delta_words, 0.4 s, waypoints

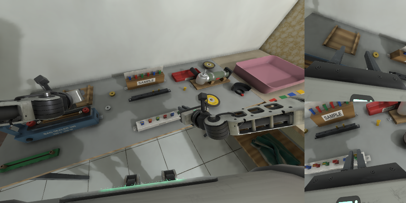R 152 430 291, -24 61 75, 95 0 30, 11. L -372 362 323, -35 57 74, 91 0 42, 60. Base. Head -6 52. Camera 516, 0 79 62, 100 0 0

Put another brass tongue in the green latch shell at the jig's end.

R down 10 near 1 close 11 L right 0 B500500500
